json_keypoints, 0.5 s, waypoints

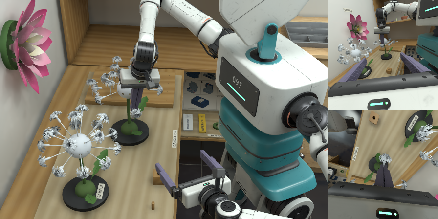R 361 -305 996, 8 -24 -97, 98 -16 12, 1. L 361 80 1063, -1 -98 -17, -100 1 0, 128. Base. Camera 781 881 1924, -33 -73 -60, -91 41 1
{"right": {"points": [350.8, -276.6, 1112.2, 350.8, -303.2, 994.7, 371.2, -306.6, 997.3]}, "left": {"points": [362.5, 197.9, 1083.9, 286.9, 80.6, 1063.4, 434.9, 78.7, 1063.1]}, "base": [0.0, 0.0, 0.000]}

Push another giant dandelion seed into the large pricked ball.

{"right": {"points": [346.9, -295.5, 1103.2, 346.3, -323.5, 986.1, 366.0, -326.5, 988.4]}, "left": {"points": [361.8, 197.2, 1084.6, 286.2, 80.0, 1064.2, 434.2, 77.9, 1064.1]}, "base": [-0.5, -0.1, 0.000]}
